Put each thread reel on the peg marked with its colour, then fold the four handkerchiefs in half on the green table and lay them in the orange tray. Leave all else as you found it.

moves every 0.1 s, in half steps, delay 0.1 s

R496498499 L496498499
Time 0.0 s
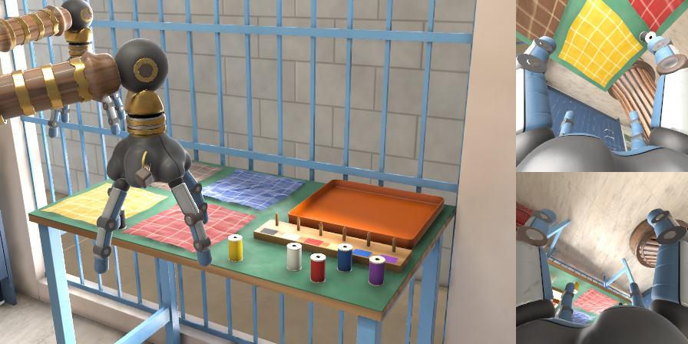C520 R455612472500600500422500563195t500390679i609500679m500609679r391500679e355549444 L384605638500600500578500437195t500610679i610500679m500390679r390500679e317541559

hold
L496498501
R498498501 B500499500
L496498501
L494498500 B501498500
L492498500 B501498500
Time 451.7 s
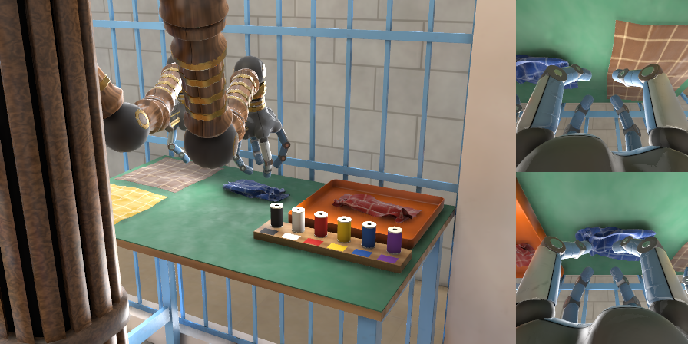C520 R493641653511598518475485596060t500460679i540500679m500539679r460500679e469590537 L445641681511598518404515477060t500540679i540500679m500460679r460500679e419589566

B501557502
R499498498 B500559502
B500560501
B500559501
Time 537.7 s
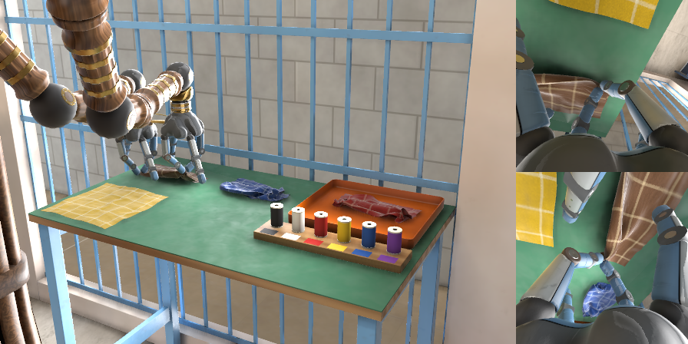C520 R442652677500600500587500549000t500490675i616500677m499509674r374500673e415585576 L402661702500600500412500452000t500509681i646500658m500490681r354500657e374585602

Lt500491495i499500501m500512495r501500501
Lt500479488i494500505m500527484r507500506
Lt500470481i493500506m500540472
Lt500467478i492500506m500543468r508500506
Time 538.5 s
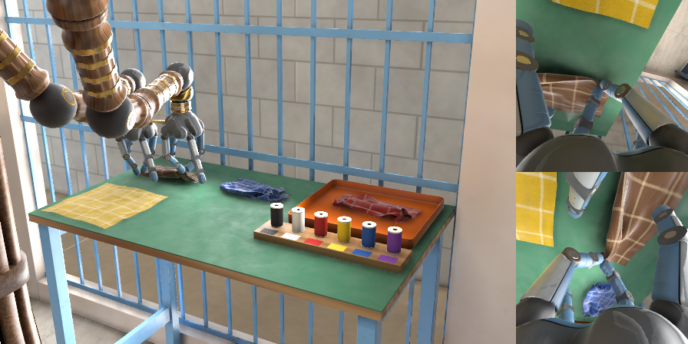C520 R442652677500600500587500549000t500490675i616500677m499509674r374500673e415585576 L402660702500600500412500452000t500509682i633500668m500491682r367500667e374585602

L499488498i492500505r508500505
L500482500i492500505r508500505
L502480499i491500505r509500505
L502478499i494500503r507500504
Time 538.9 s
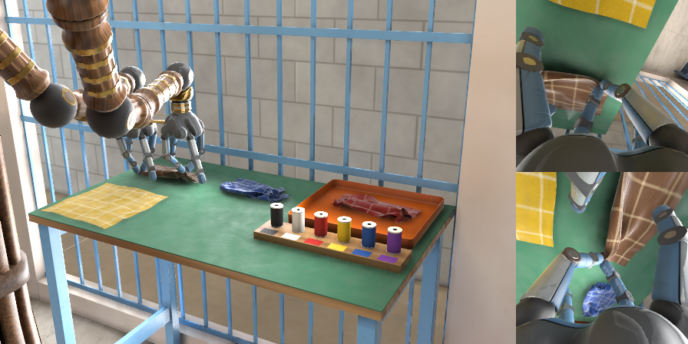C520 R442652677500600500587500549000t500490675i616500677m499509674r374500673e415585576 L402657703500600500412500452000t500509682i622500675m500491682r378500674e375584602

L500478500r505500502
L500480500i497500501r503500501
L502480499r503500501
L502480499i497500501
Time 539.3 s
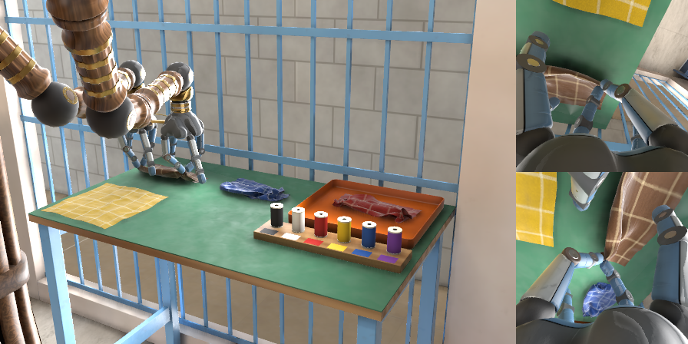C520 R442652677500600500587500549000t500490675i616500677m499509674r374500673e415585576 L403653703500600500412500452000t500509682i617500677m500491682r384500677e375584602

L502484499
L501488498
hold
L499496498
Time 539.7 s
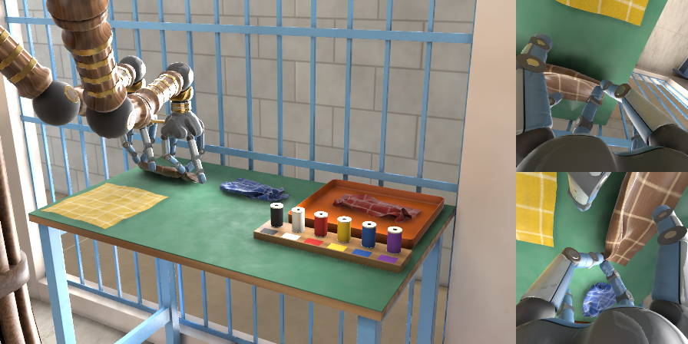C520 R442652677500600500587500549000t500490675i616500677m499509674r374500673e415585576 L403650703500600500412500452000t500509682i615500677m500491682r384500677e376583602

Le510492506
hold
hold
hold
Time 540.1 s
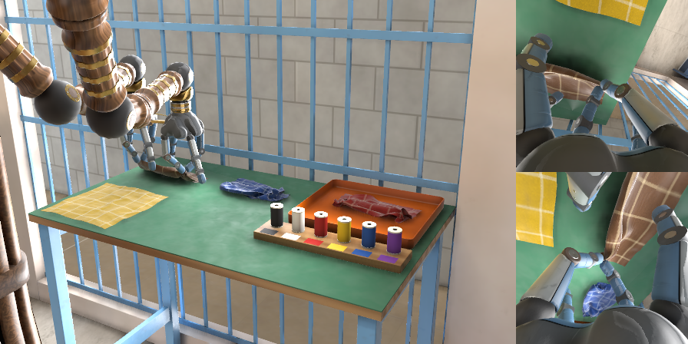C520 R442652677500600500587500549000t500490675i616500677m499509674r374500673e415585576 L403650703500600500412500452000t500509682i615500677m500491682r384500677e377583602

R500492500 L499494498502500499500
R502488501502500499500 L500490500
R503484503503500497500 L503484503504498499500
R505482505505500496500 L504478505505498496500
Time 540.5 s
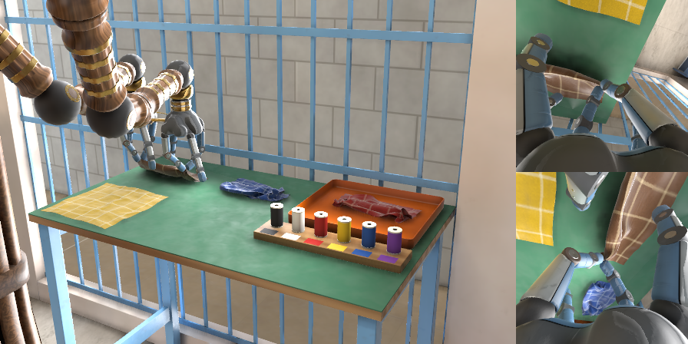C520 R443650678501600501587498549000t500490675i616500677m499509674r374500673e415585576 L403649704501600501413501451000t500509682i615500677m500491682r384500677e377583602

R506476507507498496500 L504474505507498496500
R506470509507498496500 L505472505507498496500
R507468511507498496500 L508468506507498496500
R507470511509498494500 L506468509509498495500
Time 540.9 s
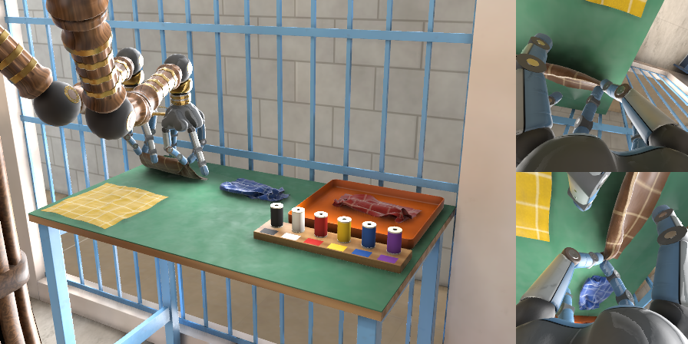C520 R444644681504600507587493550000t500490675i616500677m499509674r374500673e415585575 L405642706504600507414507450000t500509682i615500677m500491682r384500677e377583600

R507470511509498494500 L505468509509498494500
R507470511507498496500 L504468507507498494500
R508470506507498496500 L505470505507500496500
R509470504509500494500 L509470502509500495500e508496492
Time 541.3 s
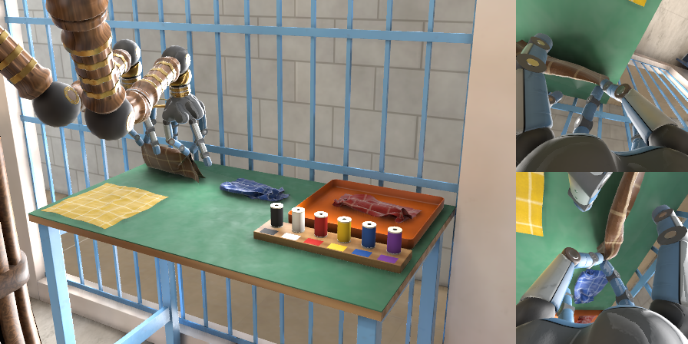C520 R446638684508599513585487550000t500490675i616500677m499509674r374500673e414586574 L406636709508599513414513450000t500509682i615500677m500491682r384500677e377583599

R508472500509500494500 L510470497509498495500
R507472496509500495500 L509470495509498495500
R509472494509500495500e494506491 L509472494509500494500
R511472493509500494500 L510472491509500494500
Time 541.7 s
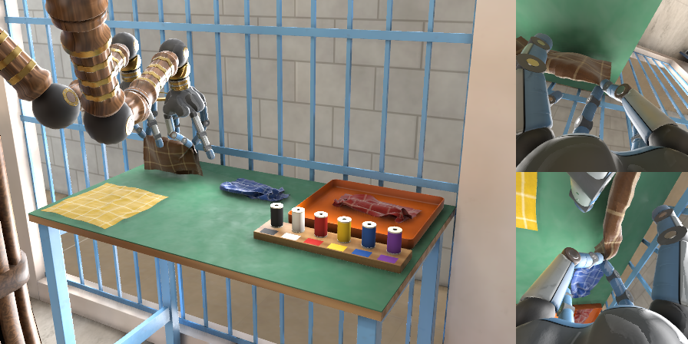C520 R448632684512597520585480549000t500490675i616500677m499509674r374500673e414587571 L408629708512597520416520450000t500509682i615500677m500491682r384500677e377584595

R512472491509500494500 L509474489509500495500
R511474489509500494500 L509474489509502495500
R509474489509500495500 L510472491509500494500
R510472491509500495500 L510472491509500494500
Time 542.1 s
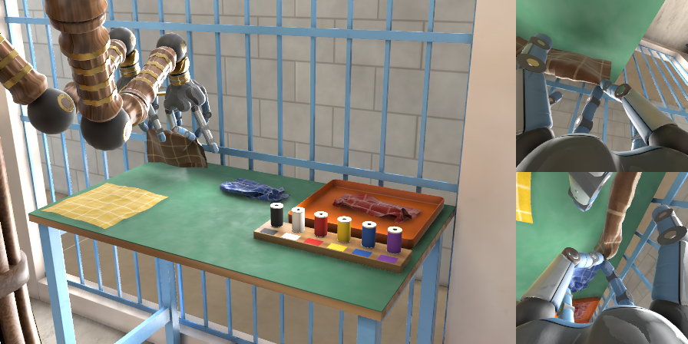C520 R451626682516595527584473548000t500490675i616500677m499509674r374500673e414590567 L411623707516595526416527452000t500509682i615500677m500491682r384500677e376586591

R510476491509500494500 L508476492509500495500
R506480492507500494500 L508482492507500496500
R505486495505500496500 L504486493505500496500
R503490495 L503488495
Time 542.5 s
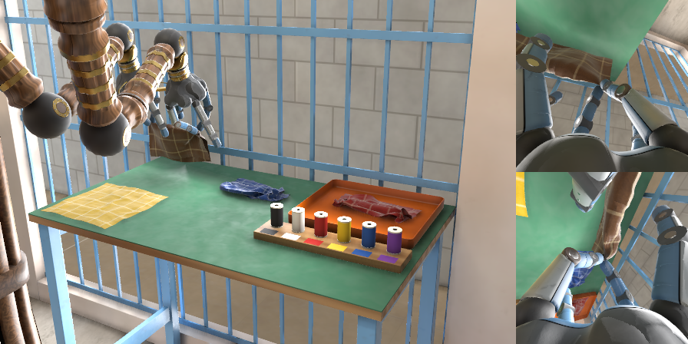C520 R453621681519593532582467546000t500490675i616500677m499509674r374500673e414592564 L413619706519593532417532454000t500509682i615500677m500491682r384500677e374588588

hold
R501496498
hold
R499498498
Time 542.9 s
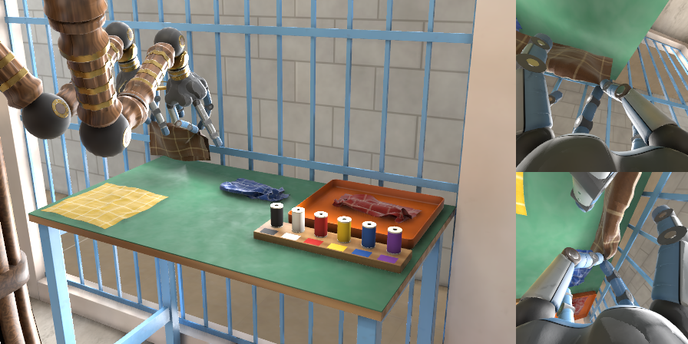C520 R453621681519593532582467546000t500490675i616500677m499509674r374500673e414592564 L413619706519593532417533454000t500509682i615500677m500491682r384500677e374588588

hold
hold
hold
hold
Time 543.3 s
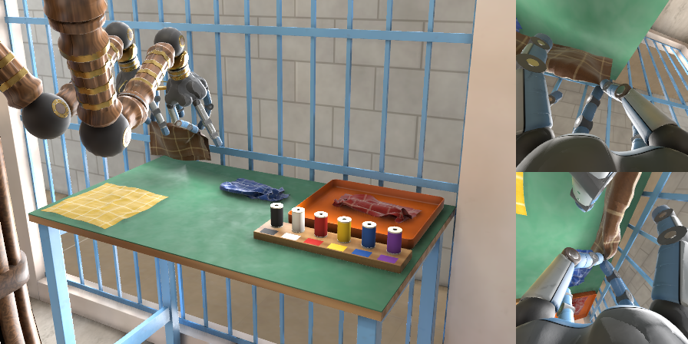C520 R453621681519593532582467546000t500490675i616500677m499509674r374500673e414592564 L413619706519593532417533454000t500509682i615500677m500491682r384500677e374588588

hold
hold
hold
hold
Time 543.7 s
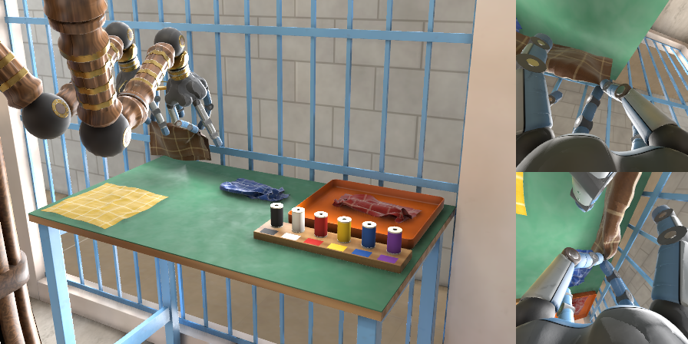C520 R453621681519593532582467546000t500490675i616500677m499509674r374500673e414592564 L413619706519593532417533454000t500509682i615500677m500491682r384500677e374588588

hold
B500495500
B500486500
L503498495502500499500 B499475500
B499466500
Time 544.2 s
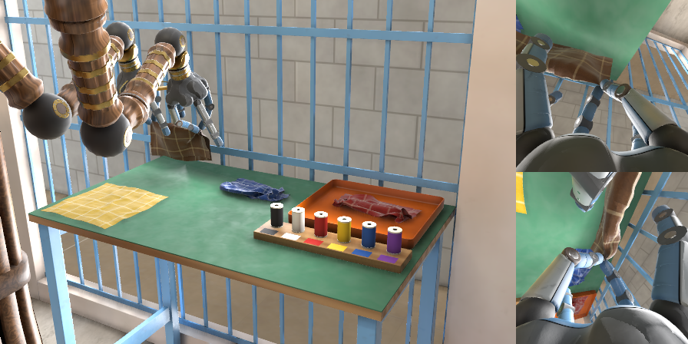C520 R456621679520593532582467546000t500490675i616500677m499509674r374500673e419592561 L415619704519593532418533454000t500509682i615500677m500491682r384500677e379588585

B499457500
B499449500
B499443500
B499440500
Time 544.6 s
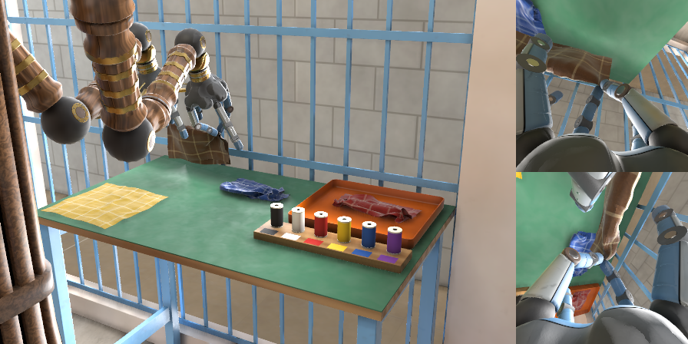C520 R474621668519593532583467546000t500490675i616500677m499509674r374500673e438592549 L434619692519593532417533454000t500509682i615500677m500491682r384500677e397588573

B499438500
B499438500
B498439500
B498442500
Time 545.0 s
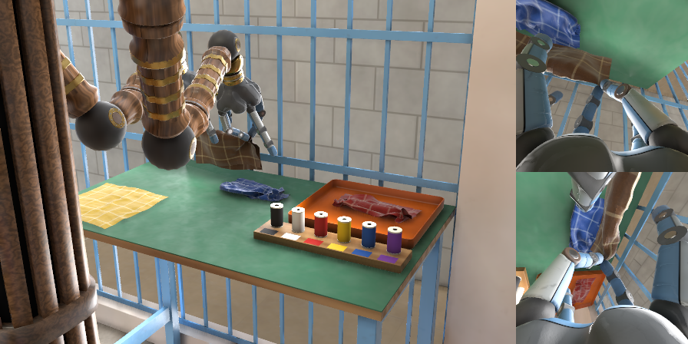C520 R497621653519593532583467546000t500490675i616500677m499509674r374500673e461592534 L457619678519593532417533454000t500509682i615500677m500491682r384500677e421588558

B499446500
B499452500
B499460500
B499470500
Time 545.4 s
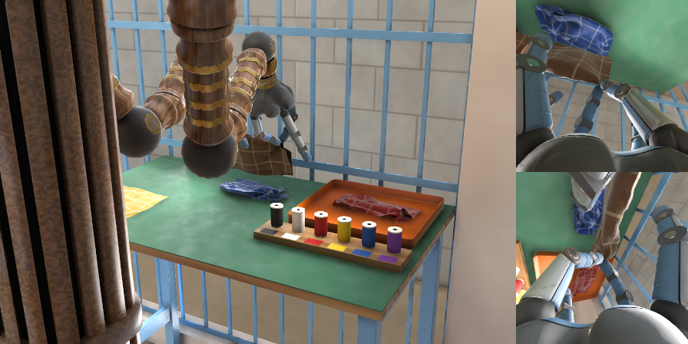C520 R519621639519593532583467546000t500490675i616500677m499509674r374500673e479592522 L479619664519593532417533454000t500509682i615500677m500491682r384500677e439588546

B500480500
B500490500
hold
hold
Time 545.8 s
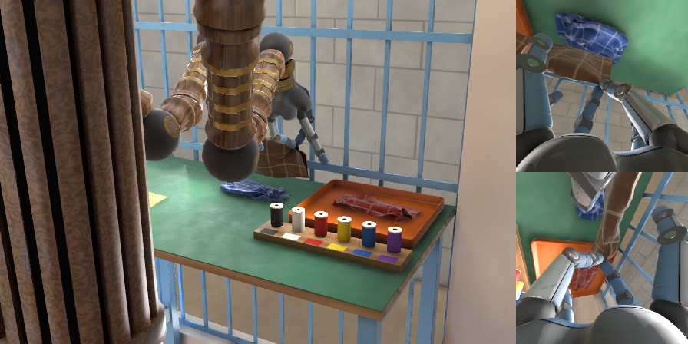C520 R524621636519593532583467546000t500490675i616500677m499509674r374500673e484592520 L484619661519593532417533454000t500509682i615500677m500491682r384500677e444588543

L498498499
hold
hold
hold
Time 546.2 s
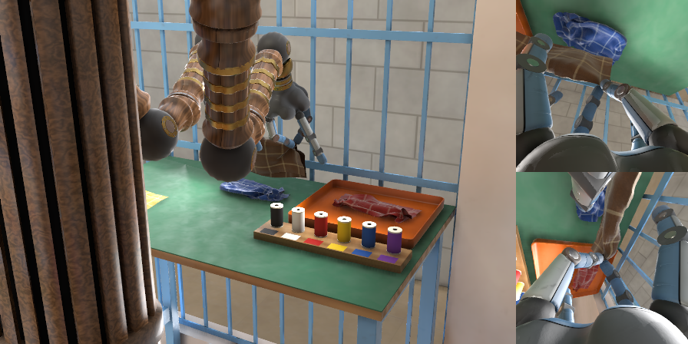C520 R523621637519593532582467546000t500490675i616500677m499509674r374500673e484592520 L483619662519593532418533454000t500509682i615500677m500491682r384500677e444588543

hold
hold
R504498493 L504498493
R514498484 L514498484
